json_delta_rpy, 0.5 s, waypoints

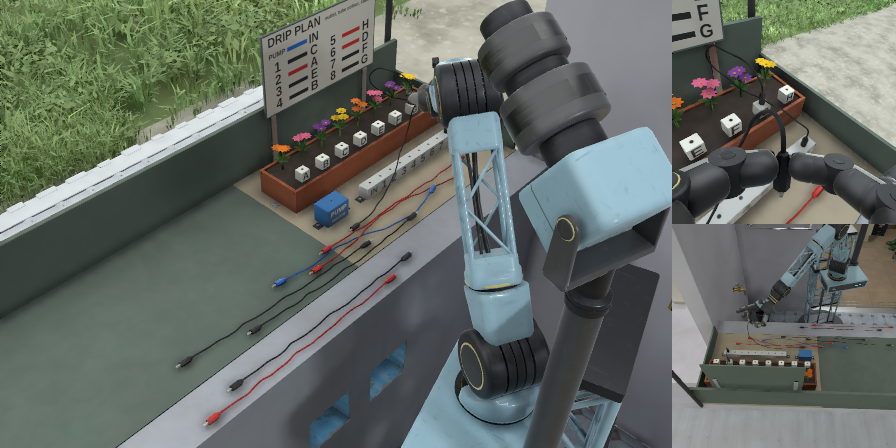R 520 -774 1185, 37 -78 -49, -88 -47 9, 6, tips 0 -16 157, 30 107 171, 0 13 160, -30 94 176. Camera -88 957 2276, 36 -67 -65, -88 -47 0

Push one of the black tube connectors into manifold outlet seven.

{"arm": {"position": {"x": 30.1, "y": -135.0, "z": -137.2}, "rotation": {"roll": -16.5, "pitch": -14.0, "yaw": 13.8}, "grip": 0.00, "thumb": {"thumb_x": 0.0, "thumb_y": 16.4, "thumb_z": -10.0}, "index": {"index_x": 0.0, "index_y": -0.2, "index_z": 0.1}, "middle": {"middle_x": 0.0, "middle_y": -26.7, "middle_z": -17.9}, "ring": {"ring_x": 0.0, "ring_y": -0.2, "ring_z": 0.1}}}
